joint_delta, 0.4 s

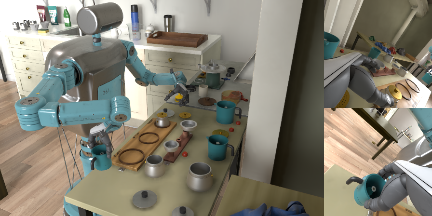R joints 95 71 -83 104 116 -115 -128, 367 -380 130, 1 0 -100, -98 22 -1, 62, tips 16 10 125, 24 88 126, 6 87 125. L joints 6 41 2 117 105 -57 17, 418 168 112, -24 -92 -30, -97 26 -1, 78, tips 15 -1 125, 23 -93 126, 6 -93 125. Torso joints 218. Base. Camera 961 -1095 740, -39 81 -44, 90 43 -2

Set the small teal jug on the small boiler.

R554377486547584542655485t503541489i499478498m500479496 L479437422480427544450501t500500500i500500500m500501501 T501 B500500500
